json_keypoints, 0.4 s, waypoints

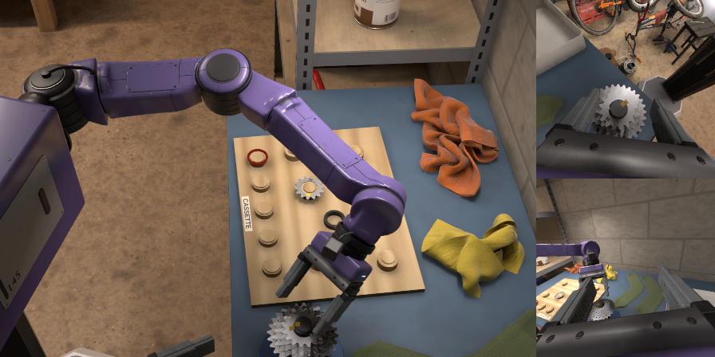R 505 -169 355, 73 68 -7, 69 -72 9, 94. L 556 61 169, -40 -60 -69, -84 55 0, 78. Base. Camera 673 -536 1210, -18 62 -76, 96 28 0
{"right": {"points": [418.1, -250.8, 363.5, 466.3, -127.7, 350.1, 544.5, -210.0, 360.7]}, "left": {"points": [604.1, 133.6, 251.8, 515.5, 88.2, 168.9, 597.3, 34.6, 168.5]}, "base": [0.0, 0.0, 0.000]}

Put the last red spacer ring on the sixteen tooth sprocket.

{"right": {"points": [417.7, -249.6, 363.9, 466.0, -126.6, 350.3, 544.2, -208.9, 361.0]}, "left": {"points": [510.1, 254.7, 247.0, 464.4, 172.5, 162.9, 541.9, 165.8, 163.3]}, "base": [0.1, 0.0, 0.000]}
